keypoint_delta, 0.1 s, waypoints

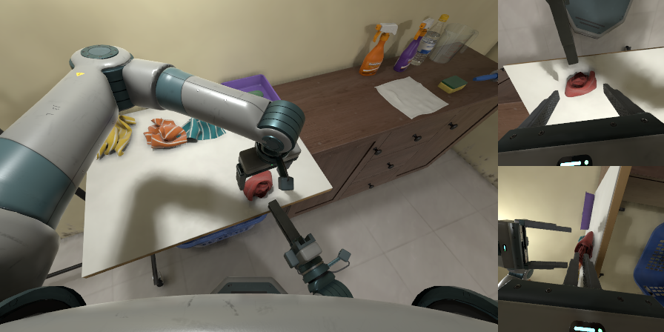R 70 580 252, -46 -1 89, 0 100 1, 10. L 33 530 316, -8 98 19, -92 0 -38, 110. Base. Head 0 56. Camera 1446, 0 83 56, 100 0 0

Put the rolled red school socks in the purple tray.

R499499500501502500501502500 L499506500500501500500501500 B500500499 E504499
